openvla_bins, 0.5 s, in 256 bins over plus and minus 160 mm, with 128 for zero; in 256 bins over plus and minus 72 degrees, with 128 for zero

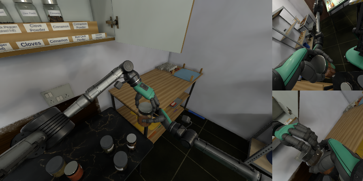R 50 124 552, -98 -4 18, 17 -58 79, 73, tips 15 1 126, 21 89 126, 4 90 126, -13 90 121, -28 90 109. L 46 89 524, 1 81 58, -93 -21 31, 66, tips 16 -9 125, 21 -90 126, 4 -90 125, -12 -83 122, -28 -86 109. Base. Head 0 36. Camera 1528, 0 -81 -58

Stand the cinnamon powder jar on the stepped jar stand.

128 128 128 128 128 128 157 128 128 128 128 128 128 128 128 128 128 128 128 128 128 128 128 128 128 128 128 128 135 128 128 128 128 128 128 128 128 128 128 128 128 128 128 128 128 123 141 128 128
